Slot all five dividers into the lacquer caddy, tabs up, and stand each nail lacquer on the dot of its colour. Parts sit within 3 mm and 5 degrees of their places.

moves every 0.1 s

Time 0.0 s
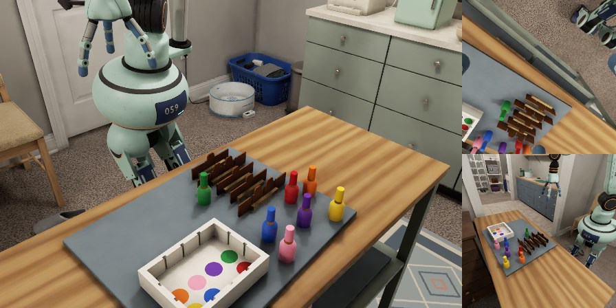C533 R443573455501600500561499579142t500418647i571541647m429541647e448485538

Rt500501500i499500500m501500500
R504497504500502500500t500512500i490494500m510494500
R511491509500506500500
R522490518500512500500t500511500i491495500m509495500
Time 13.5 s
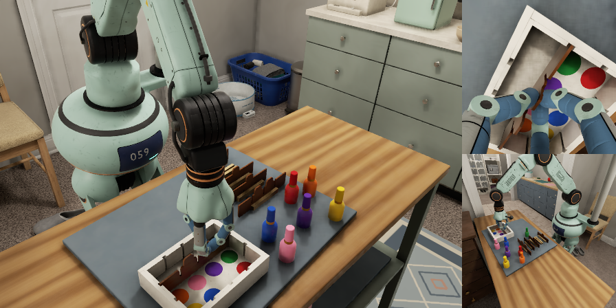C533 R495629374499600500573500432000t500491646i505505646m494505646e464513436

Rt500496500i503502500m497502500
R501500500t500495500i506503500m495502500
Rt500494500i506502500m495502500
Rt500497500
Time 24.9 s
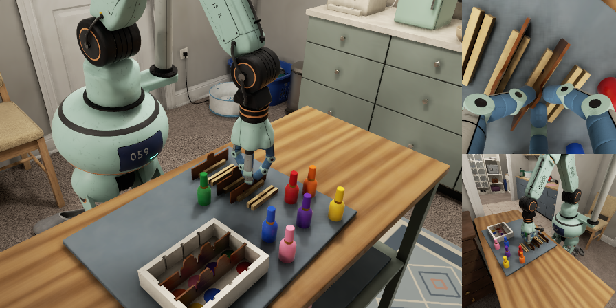C533 R517631429500600500573500432009t500488646i511506647m490506647e472500461

Rt500504500i496497500m505497500
Rt500499500i496497500m505497500
Rt500499500i495497500m500500499
Ri495497500
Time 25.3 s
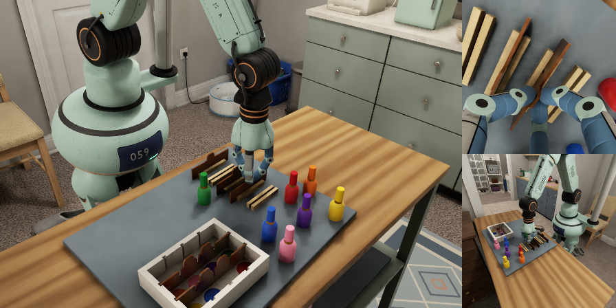C533 R517631429500600500573500432004t500487647i507504647m492505647e472500461

Rt500508496i491495494m510494494
Rt500521488i478487481m525485482
Rt500530480i467481466m536479467
R500499500t500531478i465480463m536479463
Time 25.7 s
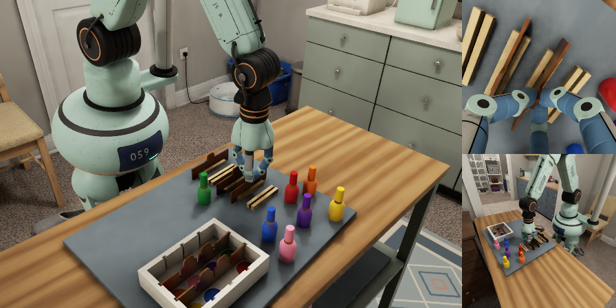C533 R517631429500600500573500432000t500490646i505503646m495503645e472500461

R500490500
R499479500
R498464496500503500500i466480464
R496454490500507500500
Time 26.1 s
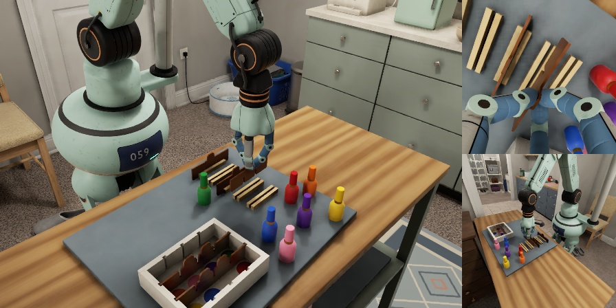C533 R517622428500600500572500431000t500491645i505503646m496503645e468496464

R492459477501516500500
R487470465501526499500
R485485457501531499500
R484495454501533500500
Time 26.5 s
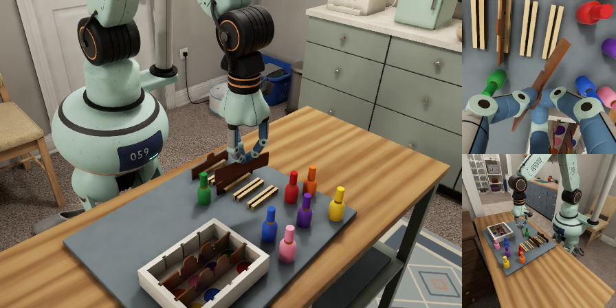C533 R511608412502600501538501408000t500491645i505503646m496503645e461493463

R483500453500534500500
R483500454500533499500
R483500454500534499500
R483500453499534499500
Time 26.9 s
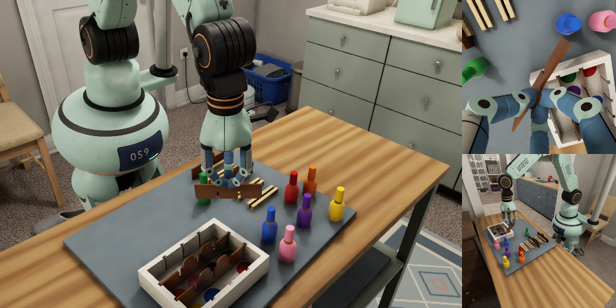C533 R503608392504600501487502401000t500491645i505503646m496503645e460498454

R483501454499534499500
R484504455499533499500
R485514457499531499500
R486522462499528499500
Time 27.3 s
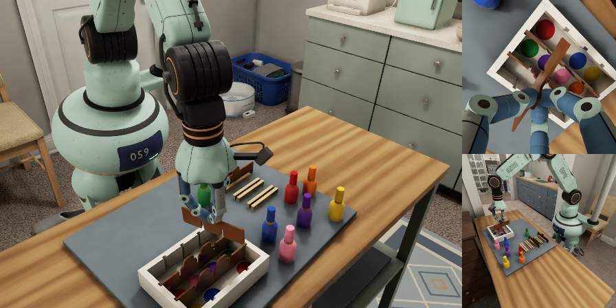C533 R496612372505600499442502419000t500491645i505503646m496503645e459505443

R490522472499520499500
R495517486499511500500
R499509495
R500503499499501500500
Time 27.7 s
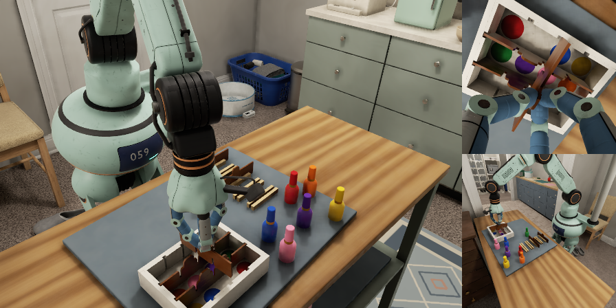C533 R494618366505600498430501428000t500491645i505503646m496503645e460511436

hold
hold
hold
R502500501500500502500
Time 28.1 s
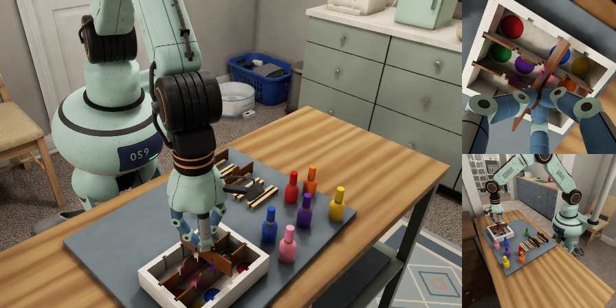C533 R494618366504600497430501429000t500491645i505503646m496503645e460510436

R502501501499501503500
R502502501
R500502501500500501500
R499504500
